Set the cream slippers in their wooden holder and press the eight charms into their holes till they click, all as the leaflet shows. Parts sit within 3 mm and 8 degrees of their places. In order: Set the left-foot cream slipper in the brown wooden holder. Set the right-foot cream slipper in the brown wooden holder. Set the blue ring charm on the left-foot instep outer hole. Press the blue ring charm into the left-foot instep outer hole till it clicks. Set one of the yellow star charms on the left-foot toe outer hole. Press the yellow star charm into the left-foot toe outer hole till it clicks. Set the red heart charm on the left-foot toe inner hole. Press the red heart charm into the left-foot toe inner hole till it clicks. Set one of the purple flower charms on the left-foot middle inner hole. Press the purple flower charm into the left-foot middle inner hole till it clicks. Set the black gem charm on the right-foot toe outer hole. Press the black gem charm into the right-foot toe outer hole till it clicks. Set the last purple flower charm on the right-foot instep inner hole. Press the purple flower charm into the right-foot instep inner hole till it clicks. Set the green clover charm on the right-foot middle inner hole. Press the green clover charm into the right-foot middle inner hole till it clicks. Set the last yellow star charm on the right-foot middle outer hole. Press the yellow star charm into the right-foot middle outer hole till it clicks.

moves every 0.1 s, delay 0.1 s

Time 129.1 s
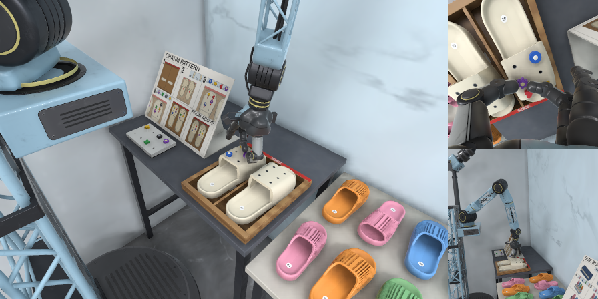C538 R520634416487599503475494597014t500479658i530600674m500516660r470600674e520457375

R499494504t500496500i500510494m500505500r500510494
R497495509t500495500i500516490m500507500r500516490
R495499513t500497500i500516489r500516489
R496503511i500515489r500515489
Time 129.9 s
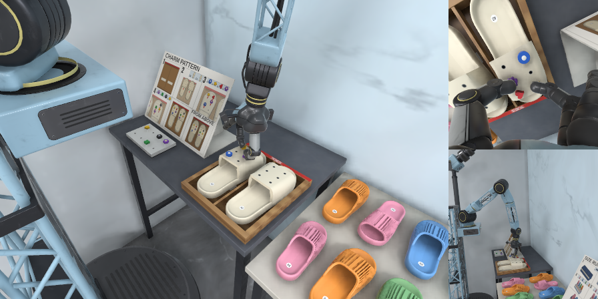C538 R518635421487599503475494597024t500476656i530623658m500523660r470623658e520457380

R500512497t500498502
Rt500497504
R499508500t500495506
Rt500494507
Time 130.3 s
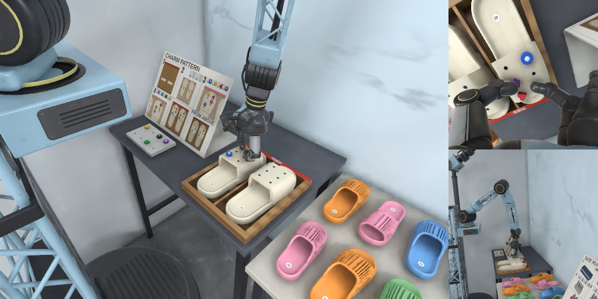C538 R519636420488599502475495597021t500478653i530624657m500523660r470624657e520458381

Rt500493508
R499506501t500492509
R499500504t500491509
R499493505t500491509
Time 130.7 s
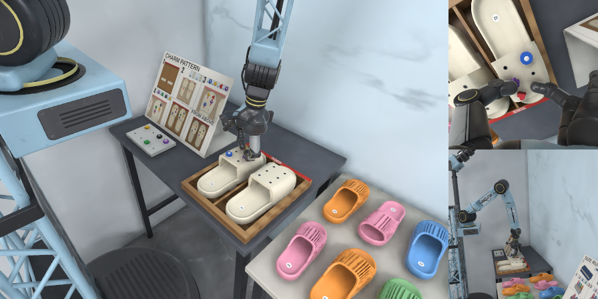C538 R519635421488599502475495597024t500476657i530624657m500523660r470624657e520457381

R501488501502499501500t500492507
R505485494501496501500
R510488485500486502500t500502498
R510496479500476503500t500505496
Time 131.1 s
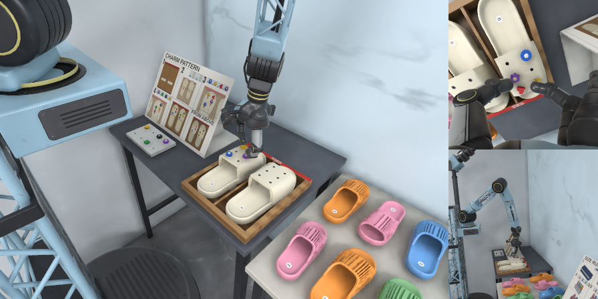C538 R520630418486599501465494594031t500469663i530624657m500523660r470624657e519455372

R498500482500469503500t500505495
R481499491501465503500
R469497501502464503500
R465496506503464503500
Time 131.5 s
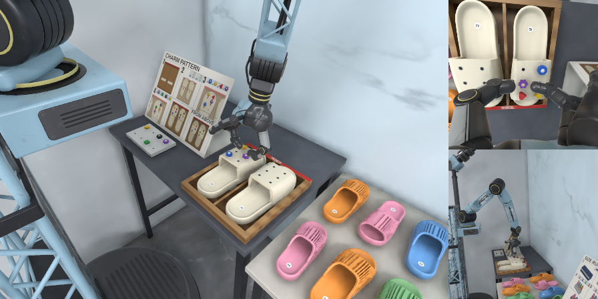C538 R514629414483598495424490564026t500474658i530624657m500523660r470624657e520457365

R462497508503464503500e500500511
R459497512503464502500e501501516
R458498515503465503500e502503521
R458500518503465503500e502505527
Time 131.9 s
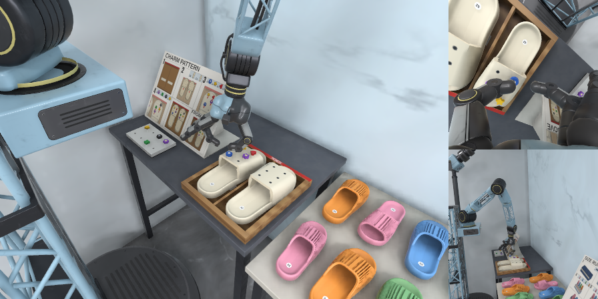C538 R497628419483598491402484514026t500474658i530624657m500523660r470624657e521458372

R458502520503465503500
R457502523503464503500
R457504525503464503500
R458506527503465503500
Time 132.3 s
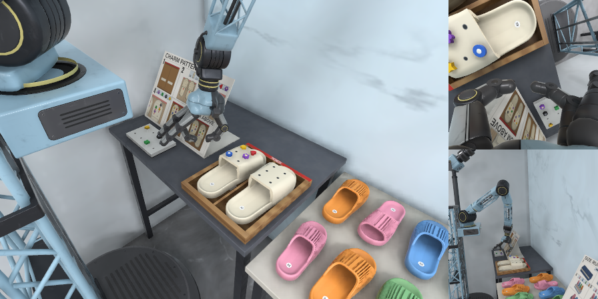C538 R478629429485598487410481460026t500474658i530624657m500523660r470624657e521461388

R459507529503465503500e499519547
R460509530503465502500e497521549
R461510531503464502500e492521553
R462511533503464501500e487521555
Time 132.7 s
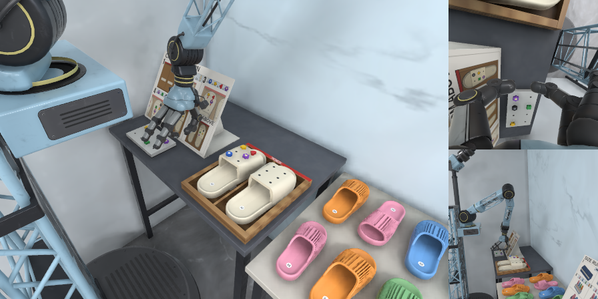C538 R461633442490598484446481418026t500474658i530624657m500523660r470624657e520470410

R463513534503465501500
R464514534502465500500
R467516533502466500500
R470518532502468500500
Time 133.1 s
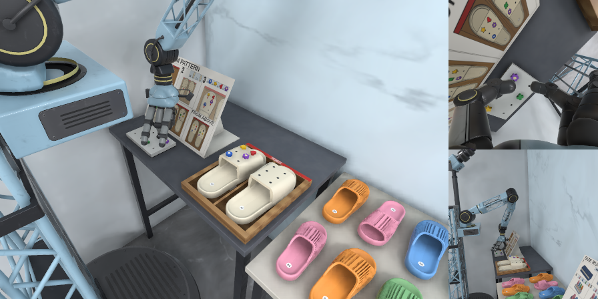C538 R446639457498599484496484401026t500474658i530624657m500523660r470624657e511479435

R477518524502476499500
R485516516502484499500
R492509508501492500500
R498503502
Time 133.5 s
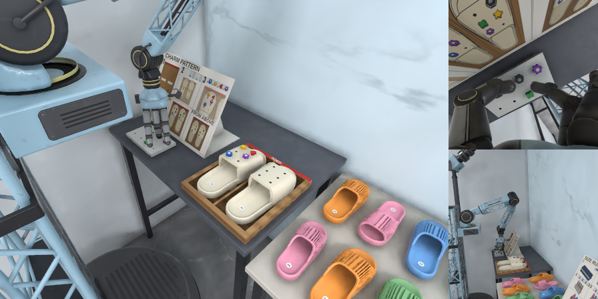C538 R439646465503599485523485404026t500474658i530624657m500523660r470624657e504486448

Re503502498
hold
hold
R500504501501500500500
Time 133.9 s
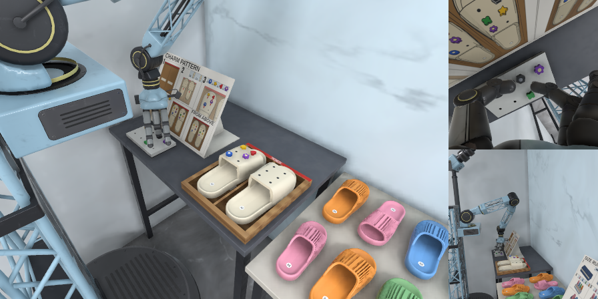C538 R439646465503599486523486404026t500474658i530624657m500523660r470624657e504487448

R500508501
R500510501
R500509500500501500500
R500507500
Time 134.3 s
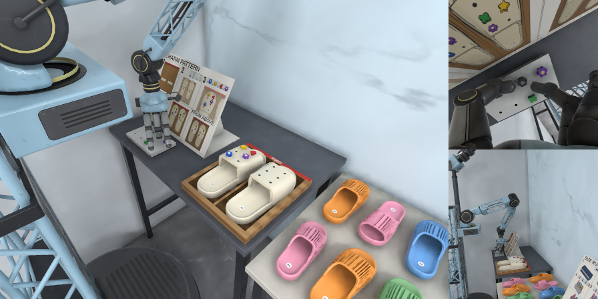C538 R439650465503599486522486404026t500474658i530624657m500523660r470624657e505490449

R500505500
hold
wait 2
Rt500502500m500496500
Rt500505500m500495500
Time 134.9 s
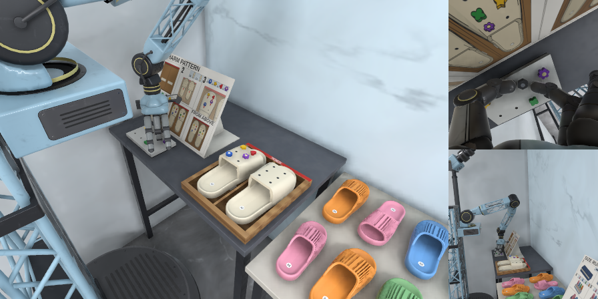C538 R439651465503599486522486403026t500474658i530624657m500523660r470624657e505491450

Rt500509500m500495500
Rt500504500m500495500
Rt500503500m500495500
Rt500503500m500496500
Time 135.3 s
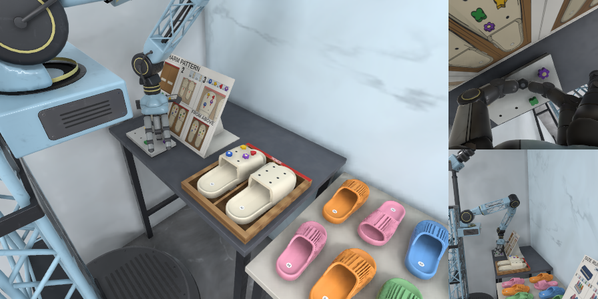C538 R439651465503599486522486403013t500480658i530624657m500517660r470624657e505491450

Rt500498500m500499500
Rt500500499i500498502m500497498r500498502
R500501500t500501498i500494505m500495497r500494505
Ri500493506r500493506
R500499500t500503499i500492506m500495498r500492506
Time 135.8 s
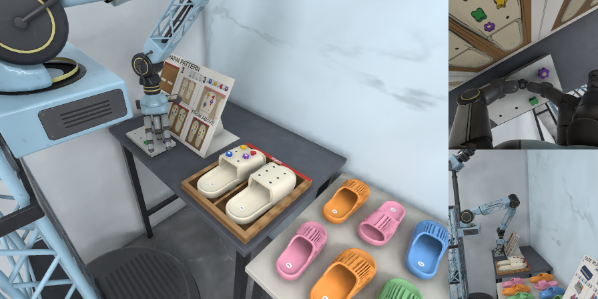C538 R439651465503599486522486403012t500480658i530621660m500516660r470621660e505491450

R500496500i500492506r500492506
R500492500i500492506r500492506
R500489499i500492505r500492505
R501486498500502500500i500492505r500492505
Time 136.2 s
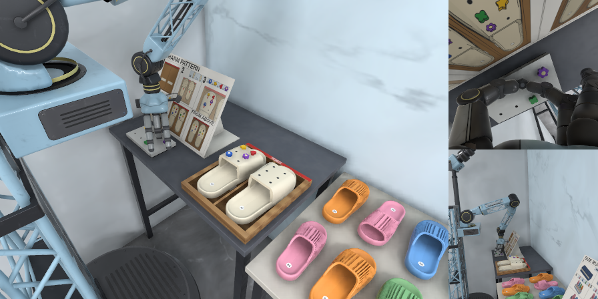C538 R439649465503599487522486403012t500480658i530612667m500516660r470612667e504489449

R504482495500505500500i500492505r500492505
R511480489500512500500i500493504r500493504
R519478481500522500500e519479465
R527480474500531499500e524479455
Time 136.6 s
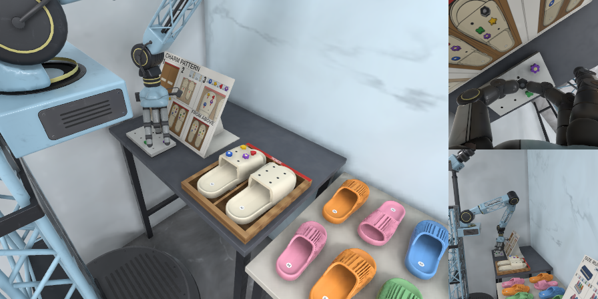C538 R442641462501599487508486401012t500480658i530602673m500516660r470602673e509480439

R532483470500535499500e524480450
R533486469500536499500
R535488469499536499500
R538489469499536498500
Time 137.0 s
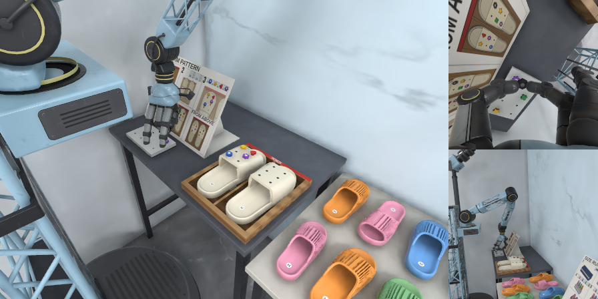C538 R455633449496599488457487411012t500480658i530601673m500516660r470601673e518471417

R540490469499536498500
R541490469498536498500e510483444
R544491470498536498500
R546492471499536498500
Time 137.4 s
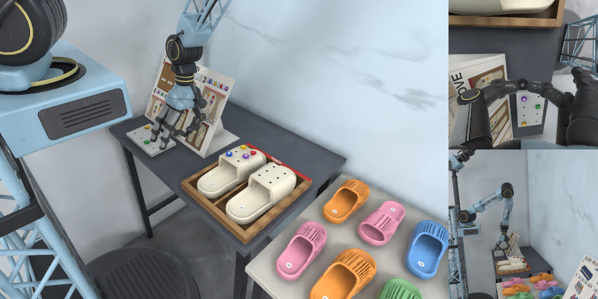C538 R473629435492599489416487448012t500480658i530601673m500516660r470601673e521463392

R547493472498536497500
R548495473498536497500
R550496474498536497500e498491455
R551497474499536498500e498494457
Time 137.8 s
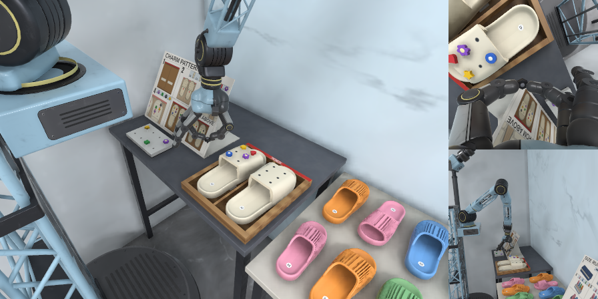C538 R494626423490599492400491501012t500480658i530601673m500516660r470601673e520457372

R551498475499536498500e497496462
R551499477499535498500
R551499478499536498500
R551499478499536499500
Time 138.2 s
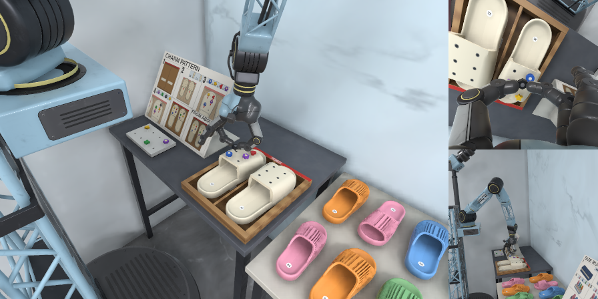C538 R516625412489599496416493554012t500480658i530601673m500516660r470601673e519456356

R550501479499536499500
R549502481499535499500
R547503482500534500500e503511478
R540506484500529500500e504513481
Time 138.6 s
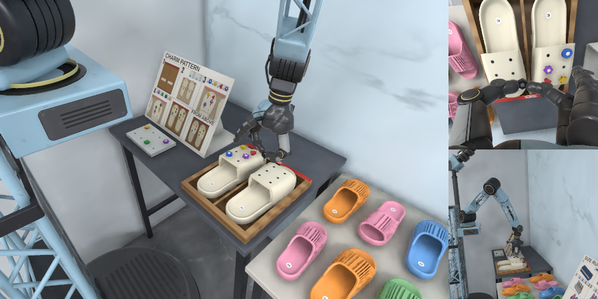C538 R538626403488599500456495590012t500480658i530601673m500516660r470601673e519459346

R529511488500521499500e506513490
R517510495500512499500e505509497
R507505499e502503501
Re500499502
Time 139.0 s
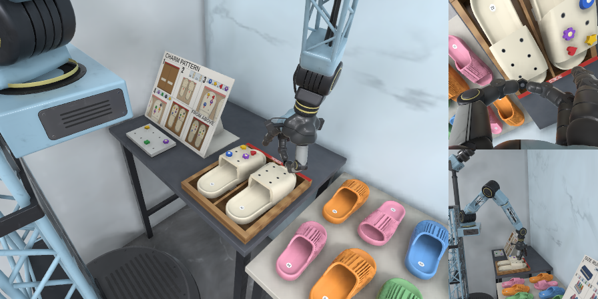C538 R549630399489599504483494598012t500480658i530601673m500516660r470601673e521464343

hold
R499499500500500500500
hold
R500500500
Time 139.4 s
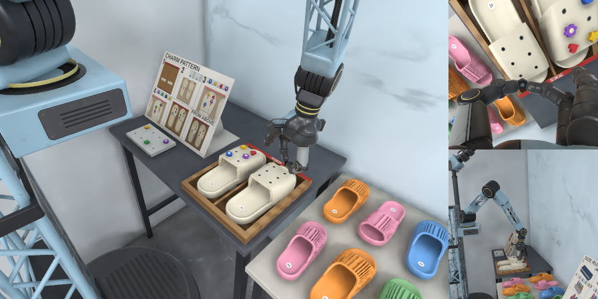C538 R549629399489599504483494598012t500480658i530601673m500516660r470601673e521464343

R500503500
R499507500
R499509499
R499509499
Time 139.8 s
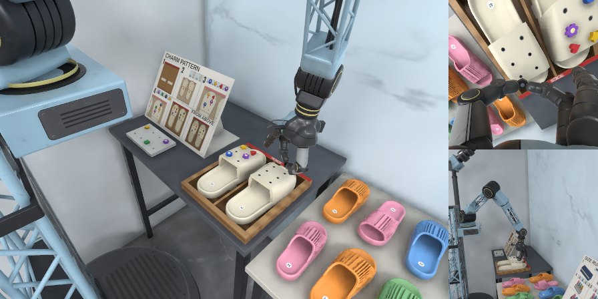C538 R548632398489599504483494598012t500480658i530601673m500516660r470601673e522465343

R499508499
R499507499
R499506500
R499505500
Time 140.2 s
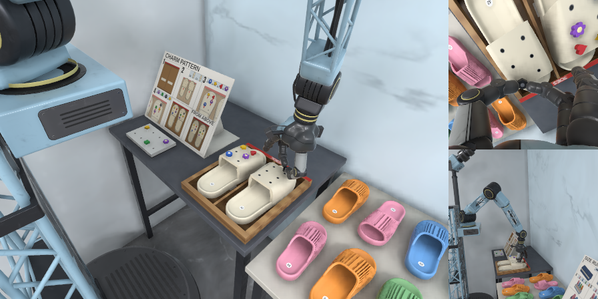C538 R548635398489599504483494598012t500480658i530601673m500516660r470601673e523468344

R499504500
hold
hold
hold
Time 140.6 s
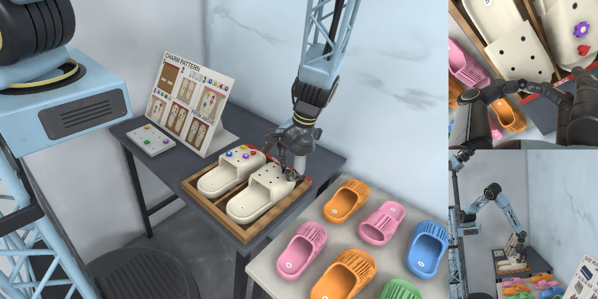C538 R548636398489599504483494598012t500480658i530601673m500516660r470601673e524468344

R500499500t500501499m500497499
R500498500t500499500m500499500
Rm500501500
R500499500t500499500
R500495502t500498500i500503498m500503500r500503498
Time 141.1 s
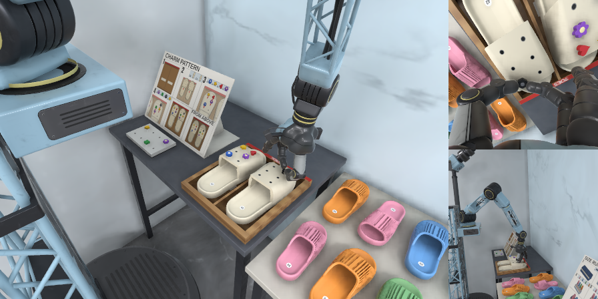C538 R548636398489599504483494598013t500479658i530601673m500516660r470601673e524468344

R500491505t500495500i500513492m500506500r500513492
R498493510t500495500i500515490m500507500r500515490
R497498514i500514491r500514491
R498503511i500511492r500510493
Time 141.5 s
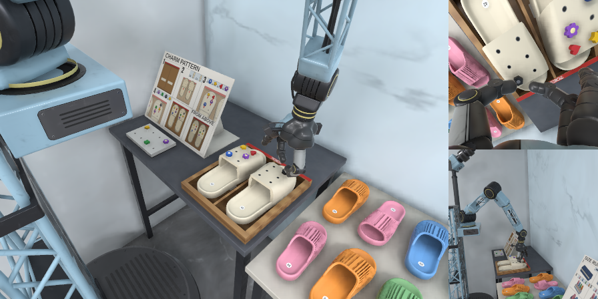C538 R547633402489599504483495598024t500475658i530615664m500522660r470615664e523466347

R499506506i500508494r500508494
R499508500i500506495r500506495
R499509498
R500509497
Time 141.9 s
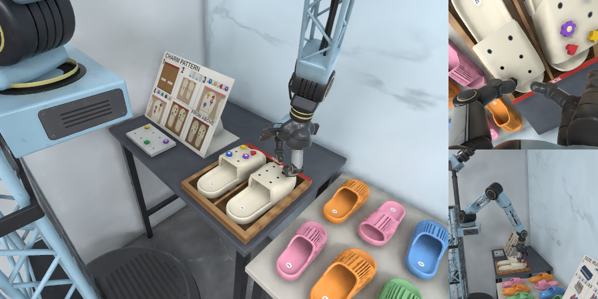C538 R547636403489599503483495598025t500475656i530623658m500523660r470623658e525468348

R500510497
R500509498501500500500t500498503r500501499
Rt500497505
R499507500t500495506
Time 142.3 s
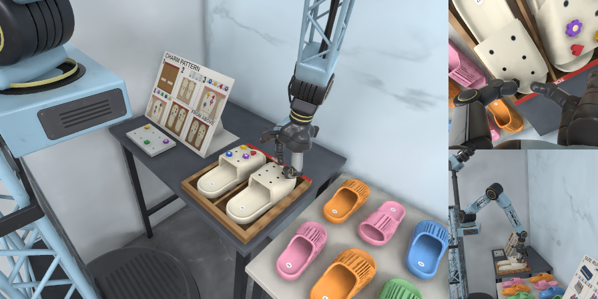C538 R547637402490599503483495598022t500478653i530624657m500523660r470624657e525468349

Rt500494507
R499506501t500493508
R499499504
R498492507t500492509
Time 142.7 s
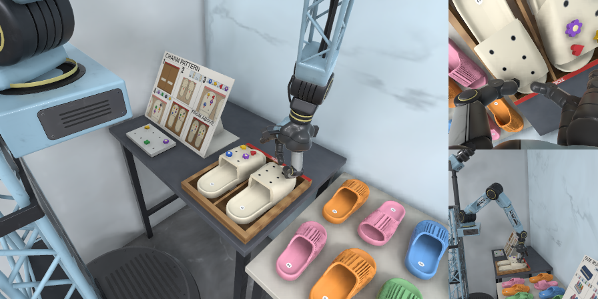C538 R547636403490599503483495598024t500476657i530624657m500523660r470625657e525468349

R495487506501496500500t500493507
R489482504501490500500t500496503
R480482504501480500500t500502497
R471486506500471500500t500504495
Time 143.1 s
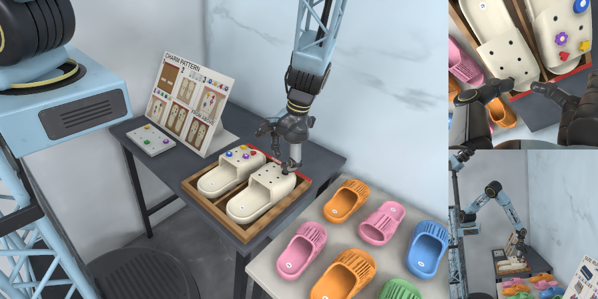C538 R542629405489599502467494594029t500471662i530624657m500523660r470625657e521462349

R466492507500465501500
R463494509500463501500
R462496509500462501500e499496509
R461498510500462501500e500498511
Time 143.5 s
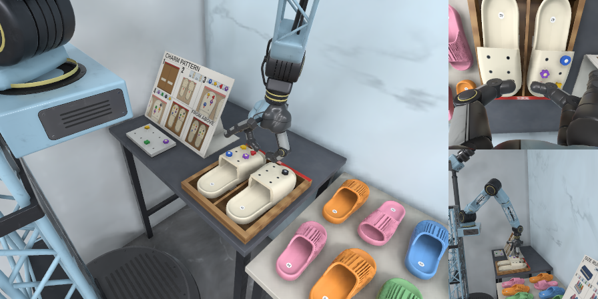C538 R526626409489599496422494562026t500474658i530624657m500523660r470625657e520459352

R461499511500463501500
R461499511501463502500
R461499512501463503500
R461500512500463502500
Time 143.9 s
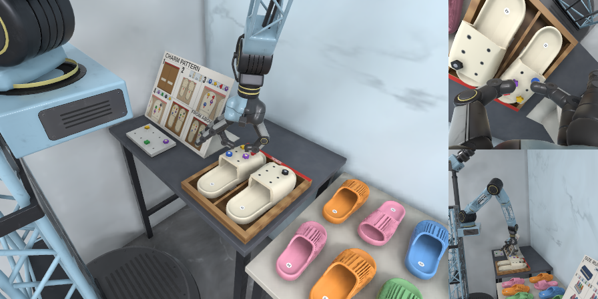C538 R509626413490599492401491510026t500474658i530624657m500523660r470625657e520458359

R461501514500463502500e504504525
R461502516501463503500
R462503516501463503500
R463504517500463503500
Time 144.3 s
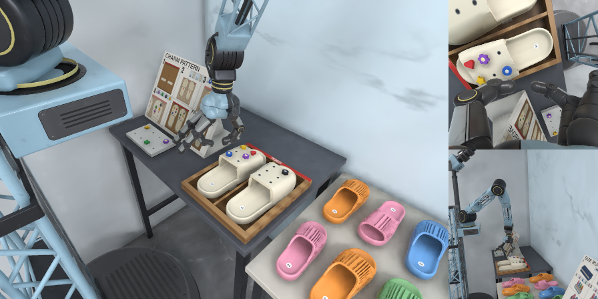C538 R493627420493599488412489454026t500474658i530624657m500523660r470625657e522460372

R463505519500463503500e504511537
R465505519500463503500e503513538
R466507520501463502500e501514542
R467508522501463502500e498514545
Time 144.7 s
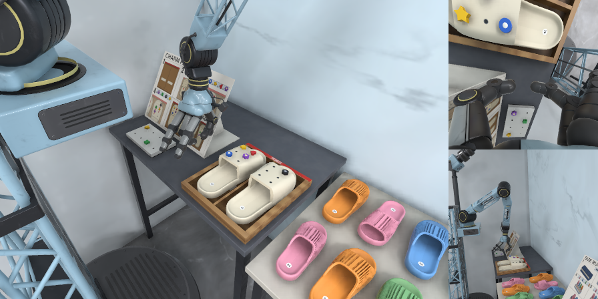C538 R477629429497599486452486413026t500474658i530624657m500523660r470625657e523465389

R468508523500463502500e495515548
R469509523500463502500e493515549
R470510524500463502500e489515550
R471511525500462502500e486515550
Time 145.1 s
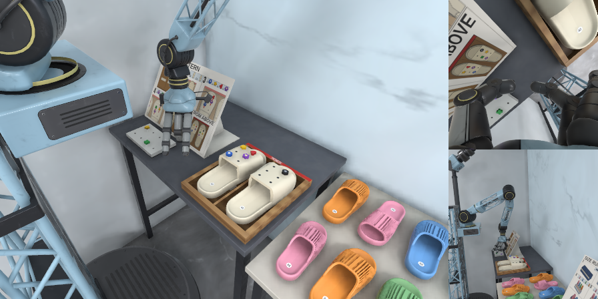C538 R464633439502599486508486401026t500474658i530624657m500523660r470625657e520472411

R472512525500462501500e484515549
R473513525500463500500e481515549
R474514525500465500500e478515547
R476515524500467500500e478515543
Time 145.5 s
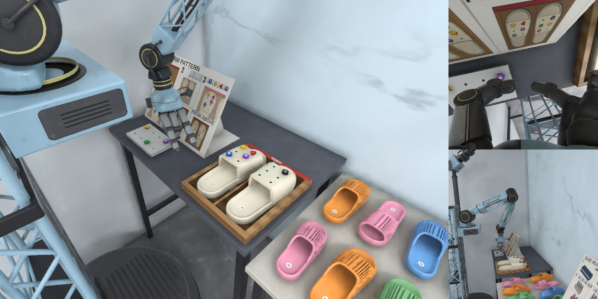C538 R452639450509599489560486422026t500474658i530624657m500523660r470625657e512478433

R482516518500474500500e483516534
R488516513500482500500e489516524
R494510506500491500500
R498503502501497500500
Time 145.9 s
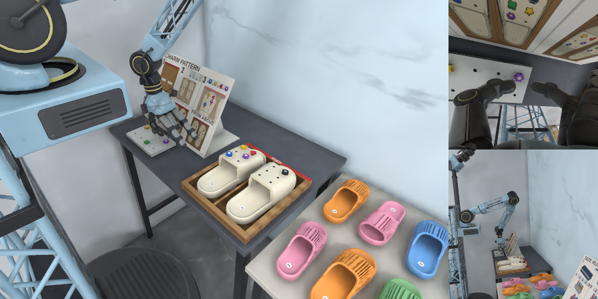C538 R447646456512599491581485443026t500474658i530624657m500523660r470625657e506484445

hold
hold
R500504500
R499509500500501501500
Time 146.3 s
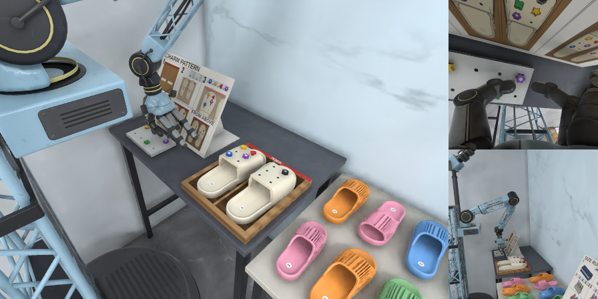C538 R447646456512599492581486443026t500474658i530624657m500523660r470625657e507485445

R500511500
R500509501
R499507500
R500505500
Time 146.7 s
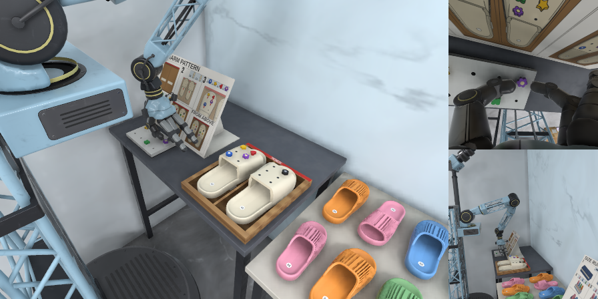C538 R446650457511599492581486442026t500474658i530624657m500523660r470625657e508490446

R501503500
hold
hold
R500499500m500498500
Rt500504500m500495500
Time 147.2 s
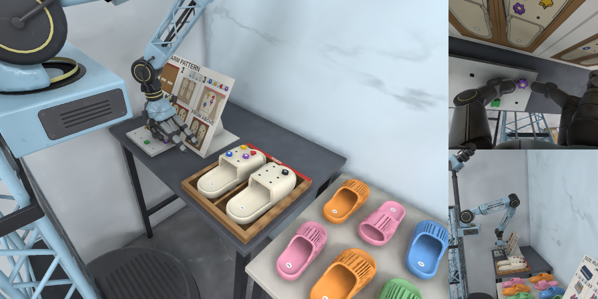C538 R447651457511599492581487442025t500474658i530624657m500523660r470625657e508490446

Rt500508500m500495500
Rt500504500m500495500
Rt500504500m500495500
Rt500498499m500499499
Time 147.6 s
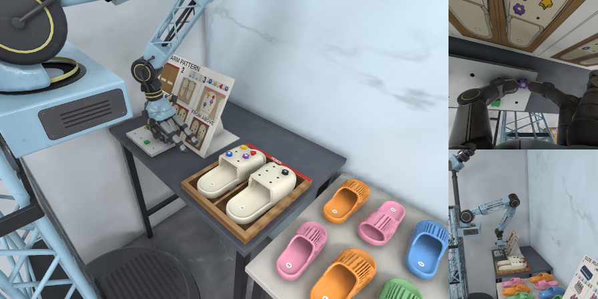C538 R446651457511599492581486442015t500479658i530624657m500518661r470625657e508490446

Rt500500499i500498502m500497498r500497502
Rt500501498i500493506m500496497r500493506
Rr500493506
R500499499t500503499i500492506m500495498r500492506
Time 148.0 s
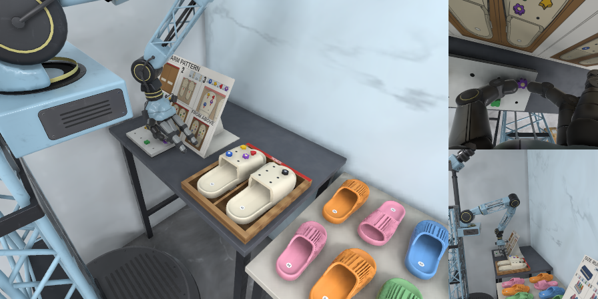C538 R447651457511599492581486442015t500479657i530619662m500517660r470619661e508490446

R500497499i500492506r500492506
R500494500i500492506r500492505
R500490500i500492505r500492505
R500488499i500492505r500492505
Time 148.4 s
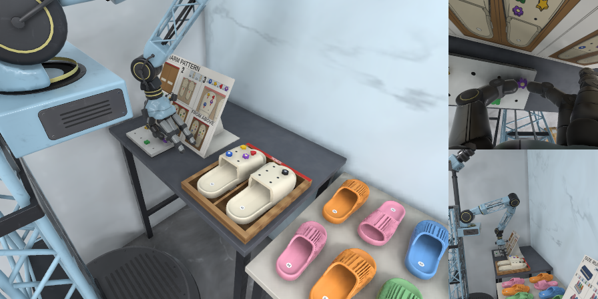C538 R447648457511599492581487442014t500479658i530610668m500517660r470610668e507487445

R502484497500503500500
R506481495500508500500i500494503r500494504
R514480487499517500500r500494503
R523481478499526500500i500496502e520481461
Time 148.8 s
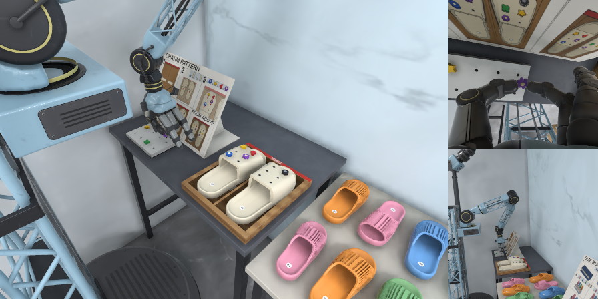C538 R449640454510599490572486432014t500479658i530602673m500517660r470602672e508479439

R528485474499533500500e524484453
R531488472499535500500e522486451
R532490471498536500500e519485450
R534490471498536499500e516484450
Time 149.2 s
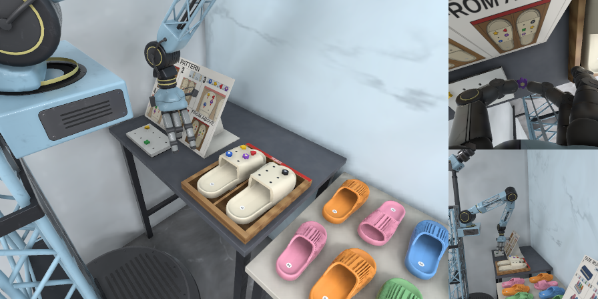C538 R462634441503599485528485405014t500479658i530600674m500517660r470599674e518472417

R535491470498536498500e513485450
R536491470497536498500
R537491470497536498500
R539491471498535498500
